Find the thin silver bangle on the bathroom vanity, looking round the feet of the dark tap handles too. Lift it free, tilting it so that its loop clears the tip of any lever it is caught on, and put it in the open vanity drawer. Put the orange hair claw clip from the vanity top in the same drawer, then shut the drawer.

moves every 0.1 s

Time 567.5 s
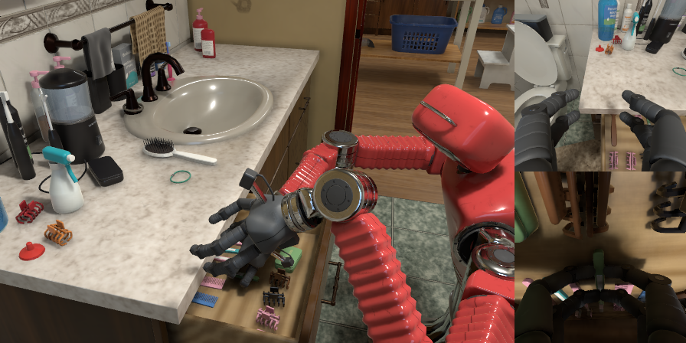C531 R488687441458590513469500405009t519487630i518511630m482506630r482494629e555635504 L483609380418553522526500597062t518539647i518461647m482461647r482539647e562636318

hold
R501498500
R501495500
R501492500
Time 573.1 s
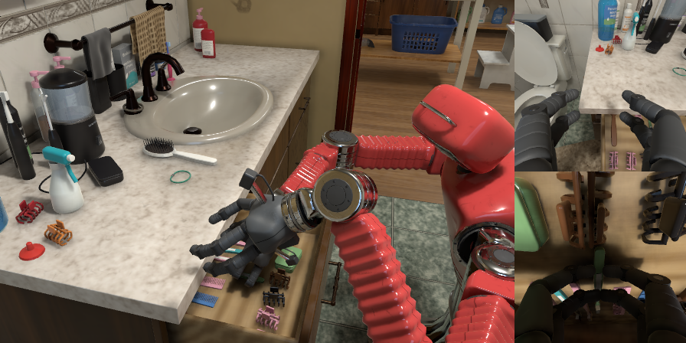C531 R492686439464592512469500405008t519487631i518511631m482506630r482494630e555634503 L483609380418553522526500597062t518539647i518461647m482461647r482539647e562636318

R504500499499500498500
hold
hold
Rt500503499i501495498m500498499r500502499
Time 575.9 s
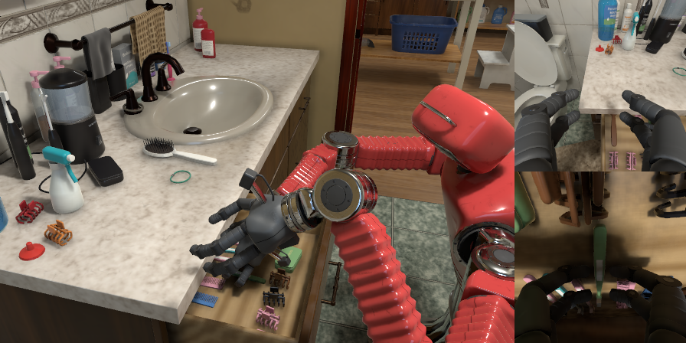C531 R486686442458590515466500406024t519480631i518520631m482520630r482481630e555635503 L483609380418553522526500597062t518539647i518461647m482461647r482539647e562636318

R496500502
R498500501
hold
hold
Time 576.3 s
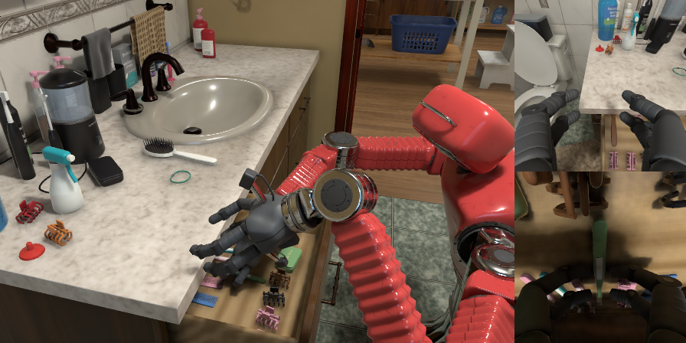C531 R485687443457589516466500406024t519480631i518520631m482520630r482481630e555635502 L483609380418553522526500597062t518539647i518461647m482461647r482539647e562636318

hold
Rt499504500i500497500m500497500r500503500
Rt499506500i500495500m500495500r500504500
hold
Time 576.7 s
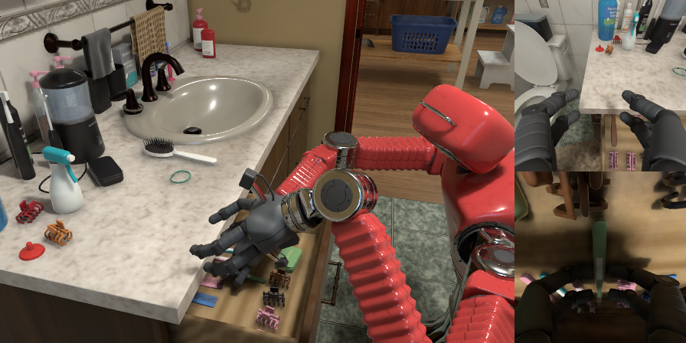C531 R485687443457589516466500406019t518483631i518518631m482518630r482483630e555635502 L483609380418553522526500597062t518539647i518461647m482461647r482539647e562636318

R500499500t500503500i500495500m500495500r500504500
Rt500502500i500495500m500495500r500504500
Rt500502500i500495500m500495500r500504500
R501499500t500498500i500501500m500495500r500504500
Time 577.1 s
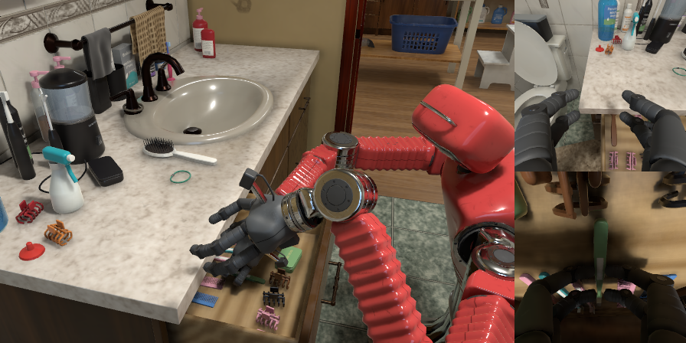C531 R485687443457589516466500406012t518486631i518514631m482512630r482487630e555635502 L483609380418553522526500597062t518539647i518461647m482461647r482539647e562636318

R501500500m500495501r500504501
Rm500495500r500504500
Rm500495500r500505500
Rr500505500
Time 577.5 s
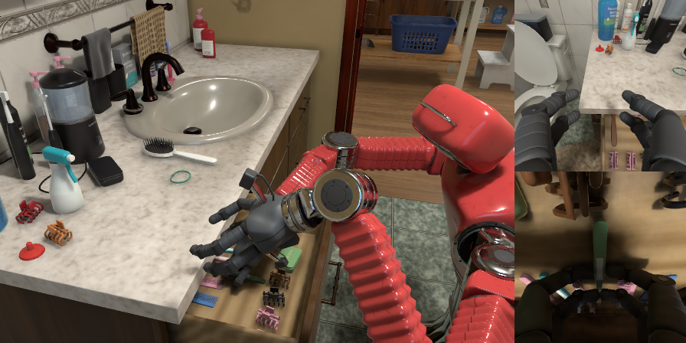C531 R485687443457589516466500406014t518485630i518515630m482506631r482492631e555635502 L483609380418553522526500597062t518539647i518461647m482461647r482539647e562636318

Rt500501500i500499500m500499499r500501499
Rt500504499i500495498m500496497r500504497
Rt500506498i500493497m500493496r500506496
hold
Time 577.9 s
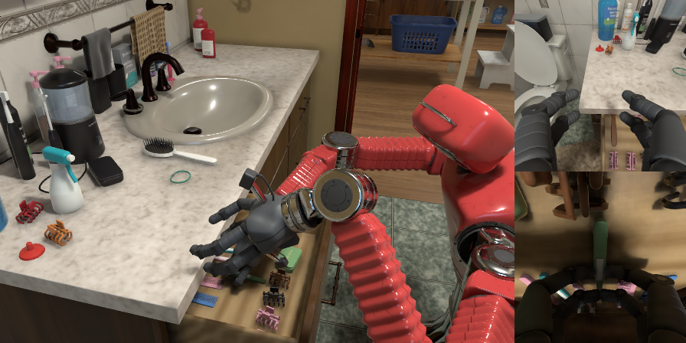C531 R485687443457589516466500406011t518487630i518513630m482505630r482493630e555635502 L483609380418553522526500597062t518539647i518461647m482461647r482539647e562636318

Rt500504499m500495497r500505498
Rt500502500i500496499m500497499r500503499
R500500500t500502499m500496498
Rt500503499i500495498r500504498
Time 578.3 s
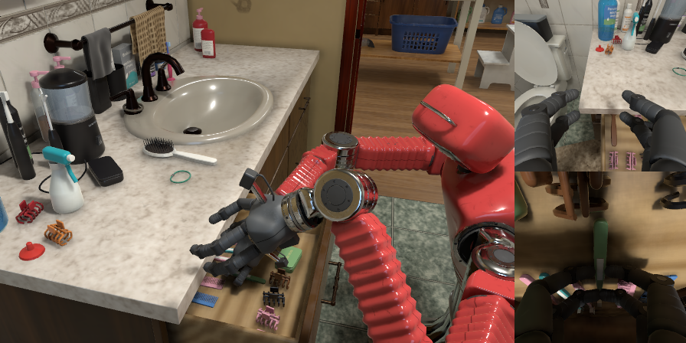C531 R485687443457589516466500406011t518487630i518513630m482505630r482493630e555635502 L483609380418553522526500597062t518539647i518461647m482461647r482539647e562636318

Ri500494498m500495497r500505497
R500499500i500494497m500494496
Rr500506497
hold
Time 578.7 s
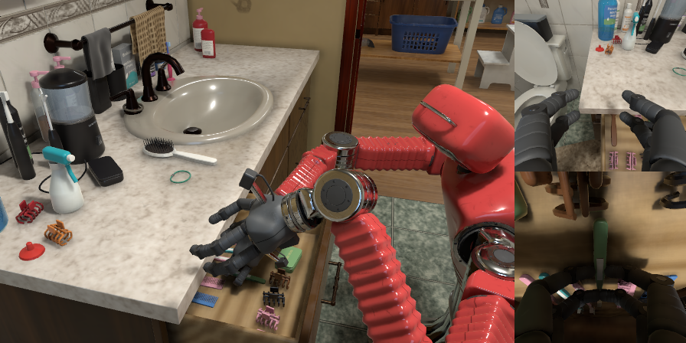C531 R485687443458589516466500406010t518487630i518513630m482505630r482493630e555635502 L483609380418553522526500597062t518539647i518461647m482461647r482539647e562636318

hold
hold
R501500500
hold
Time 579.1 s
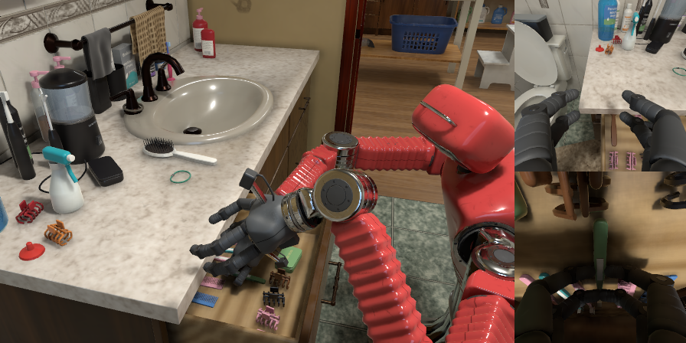C531 R485687443457589516466500406010t518487630i518513630m482505630r482493630e555635502 L483609380418553522526500597062t518539647i518461647m482461647r482539647e562636318

hold
R500498500
R500496500
R501493500i500495498m500495498r500504498
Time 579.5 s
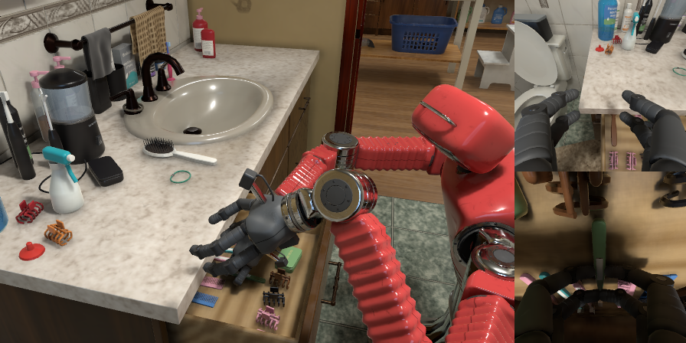C531 R485686443458589516466500406010t518487631i518513630m482505630r482493630e555635502 L483609380418553522526500597062t518539647i518461647m482461647r482539647e562636318

R501490499t500502499i500497499m500497499r500502499
R501487499
R501485499
R502484500i500497499m500497498
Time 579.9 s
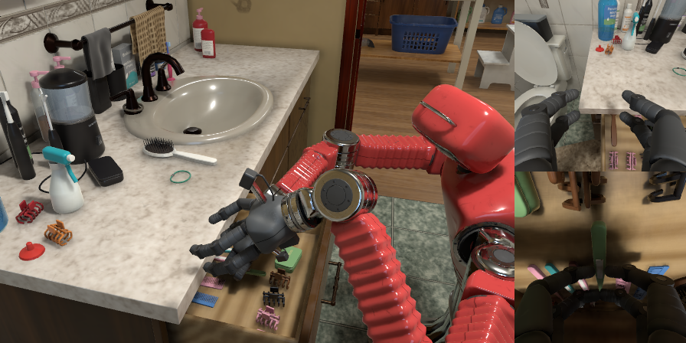C531 R485681442457589516466500406011t518487631i518513630m482505631r482493630e555633502 L483609380418553522526500597062t518539647i518461647m482461647r482539647e562636318

R502484500
R502485500
R501487499
R501491499
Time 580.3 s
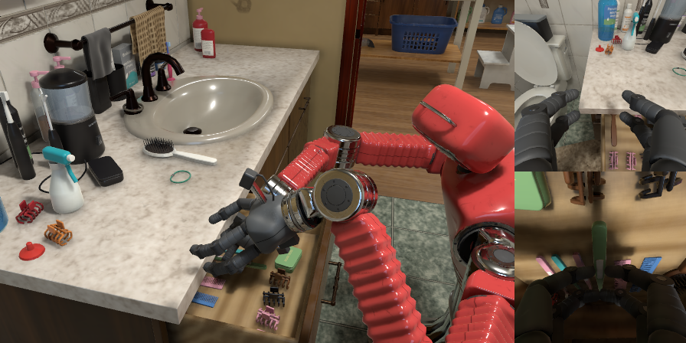C531 R486676442457589516466500406011t518487631i518513630m482505630r482493630e555630502 L483609380418553522526500597062t518539647i518461647m482461647r482539647e562636318

R501495500
hold
hold
hold
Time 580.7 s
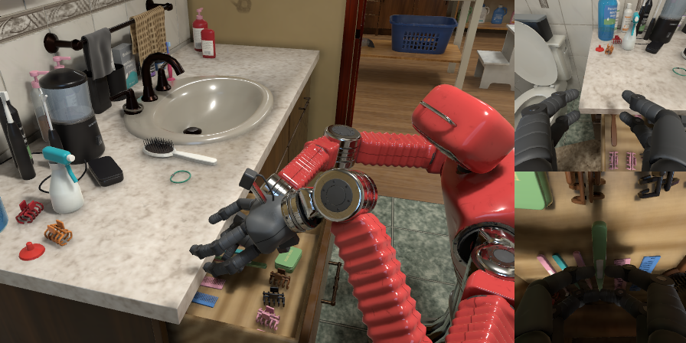C531 R486675442457589516466500406011t518487631i518513630m482505630r482493630e555630502 L483609380418553522526500597062t518539647i518461647m482461647r482539647e562636318

R503497499500498500500i500496498r500504498
R507494499500496501500m500496498
R512491498500493501500t500504498i500495498m500495498r500505498
R516489497500490501500
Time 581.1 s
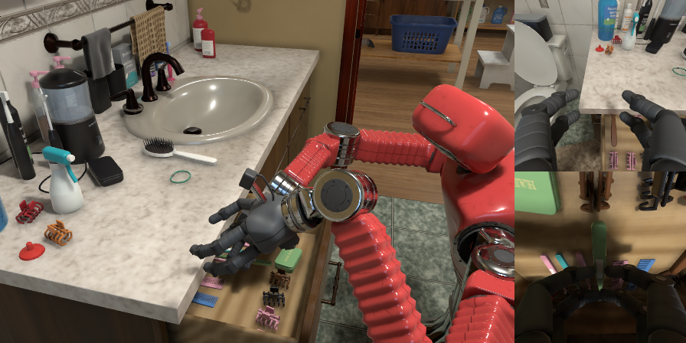C531 R489673442455589512473500404011t518487631i518513630m482505631r482493630e555629505 L483609380418553522526500597062t518539647i518461647m482461647r482539647e562636318

R519486496501487501500e501491517
R520484497501485501500e502490520
R521483498500484500500e502492521
R521483500500483499500i500494498m500495497
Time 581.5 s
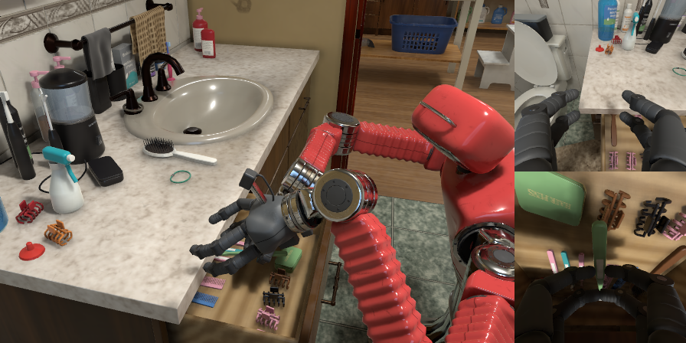C531 R498667440453588502496500400010t518487630i518513630m482505631r482493631e556625513 L483609380418553522526500597062t518539647i518461647m482461647r482539647e562636319

R519482500500482498500t500504498i500493497m500494496r500506497
R519482501500481497500i500494498m500495497r500505497
R518482502501482497500i500494497m500494497r500506497
R518481502501483497500i500495498m500496498r500504498
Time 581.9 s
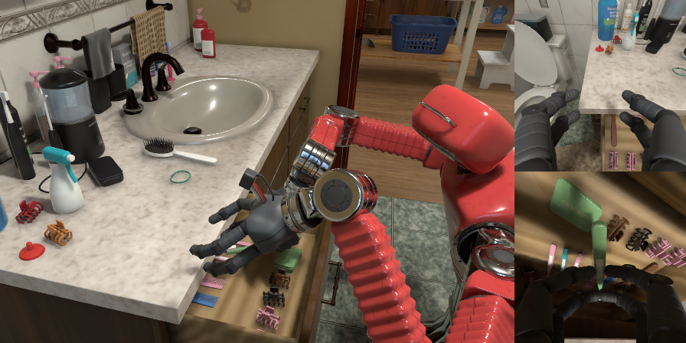C531 R506660441457590490523501403010t518487631i518513631m482505631r482493630e557623522 L483609380418553522526500597062t518539647i518461647m482461647r482539647e562636319

R518477503500486498500
R518473505500489498500t501503498
R518468506500493499500
R516466506500496500500e507482509
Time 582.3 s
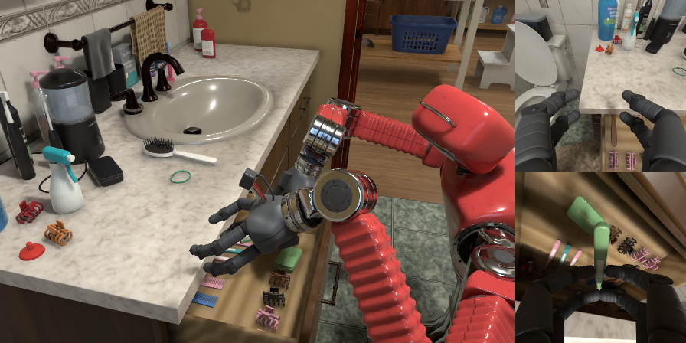C531 R513648443460590484537500407010t519487631i518513631m482505631r482493631e559620527 L483609380418553522526500597062t518539647i518461647m482461647r482539647e562636319

R511465502499497502500
R505466497498497504500
R496467490497496506500
R489468485496496508500
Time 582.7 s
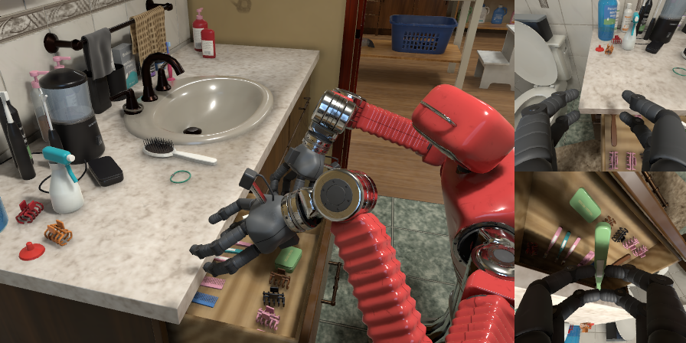C531 R513634440455587479542499409010t519487631i518513631m482505631r482493631e561613527 L483609380418553522526500597062t518539647i518461647m482461647r482539647e562636318

R484473484496498509500
R481477487497500509500
R478482494497503507500
R476488501498507504500
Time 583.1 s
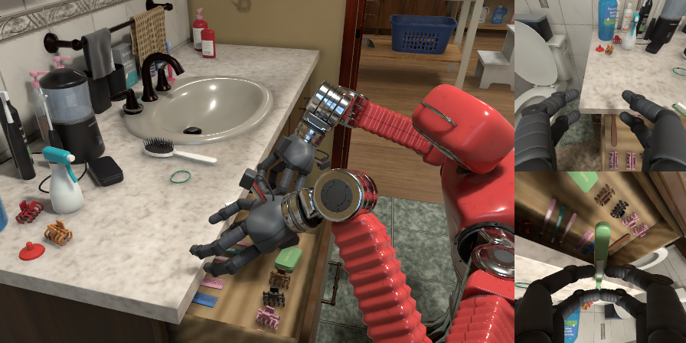C531 R504626436446581476540500408010t519487631i518513631m482505631r482493631e561610522 L483609380418553522526500597062t518539647i518461647m482461647r482539647e562636318

R474495511499513502500
R472499517500516500500e501494492
R472501520500517499500e501495492
R472502520501517499500e500498489
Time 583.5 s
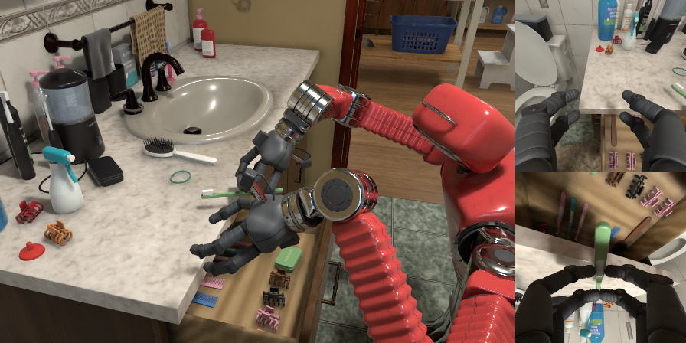C531 R494626442443581487521499402010t519487631i518513631m482505631r482493631e561608518 L483609380418553522526500597062t518539647i518461647m482461647r482539647e562635318

R473504518501516499500e499500487
R476504514500514499500t499504498i501495497m500495497r500505497e499500486
R481505511500511500500
R484507507501508500500
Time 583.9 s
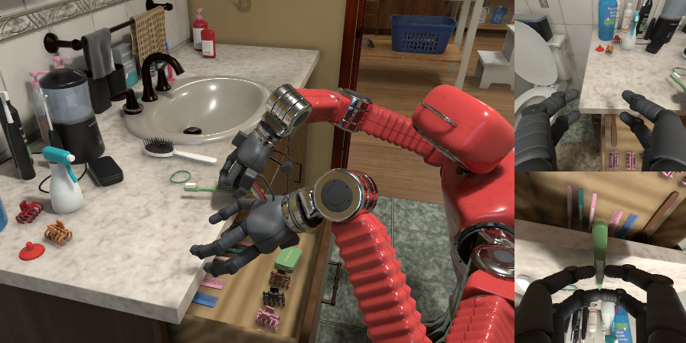C531 R482629450443582500499500400010t518487631i518513630m482505631r482493630e561608512 L483610380418553522526500597062t518539647i518461647m482461647r482539647e562636319

R489507504500505500500t500503498i501495498r500504498
R494505501500503500500i501495498
R497502501i501495498
R499500500
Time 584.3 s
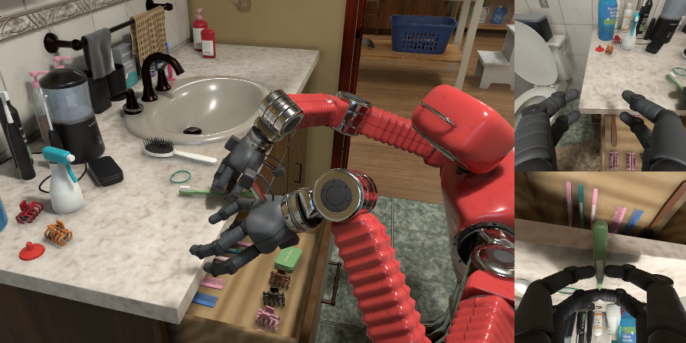C531 R479631450443582503495500400010t518487631i518513631m482505631r482493630e560609510 L483609380418553522526500597062t518539647i518461647m482461647r482539647e562636319

R500499499500500501500
hold
hold
hold
